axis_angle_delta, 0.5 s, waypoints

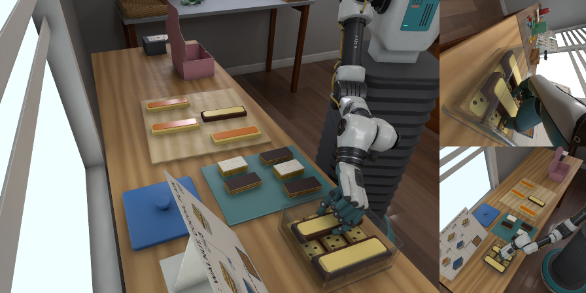R 644 -316 58, 25 -55 -80, 91 42 -1, 29, tips 15 16 125, 15 75 126, 7 44 68, -10 41 60, -22 40 55. Base. Camera 1152 -527 647, -79 -8 -60, -9 100 -1

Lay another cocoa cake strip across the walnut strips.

position: 0.0 0.0 -0.7; rotation: -0.21 -0.98 0.06 0.2; gripper: 3.4; thumb: 0.0 -0.5 0.0; index: 0.0 0.4 0.0; middle: 0.0 0.0 0.0; ring: 0.0 0.0 0.0; little: 0.0 -0.1 0.1
base: 0.0 0.0 0.0
